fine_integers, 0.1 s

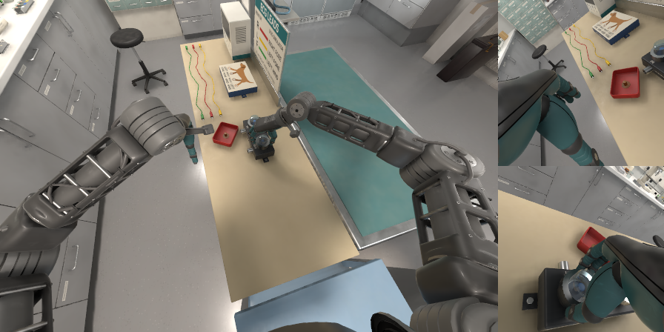R 595 -189 63, 0 0 -100, 51 86 0, 51, tips 14 14 124, 24 80 125, 6 80 125, -10 40 60. L 548 63 213, 0 0 -100, -100 0 0, 96, tips 15 12 123, 21 -106 124, 4 -106 125, -13 -107 122. Camera 221 -18 623, 44 -13 -89, -29 -96 0
59529,-18903,6275,-8314,-30291,69,5107,1436,1357,12443,2407,7976,12511,587,7952,12479,-971,4041,5992,54765,6250,21303,22213,-22203,-2,9600,1511,1199,12309,2107,-10568,12423,400,-10622,12529,-1251,-10689,12155

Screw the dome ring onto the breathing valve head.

59544,-18896,6369,-13236,-28577,-66,3697,1737,3057,12243,2307,6976,12411,586,7052,12379,-971,4141,5692,54772,6229,21284,22221,-22209,-9,9600,1511,1199,12309,2107,-10568,12423,400,-10622,12529,-1251,-10689,12155
